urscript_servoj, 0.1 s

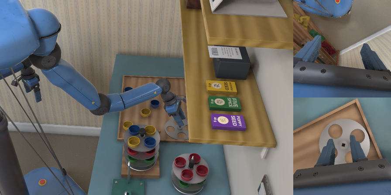R joints 16 25 70 -21 -74 -136, 622 -455 912, 25 -43 -87, -86 -51 1, 37. L joints -5 -43 139 0 -95 5, 181 207 906, 1 0 -100, 0 100 0, 94. Torso joints 761. Base. Camera -373 -1149 2085, 55 52 -65, 71 -70 5
servoj([0.2865, 0.4379, 1.2292, -0.3649, -1.2888, -2.3654]) # right
rq_move(155) # right
servoj([-0.0840, -0.7514, 2.4237, 0.0008, -1.6651, 0.0828]) # left
rq_move(0) # left
set_torso([0.761])
set_base([0.000, 0.000, 0.0000])

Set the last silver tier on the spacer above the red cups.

servoj([0.2847, 0.4397, 1.1923, -0.3696, -1.2569, -2.3505]) # right
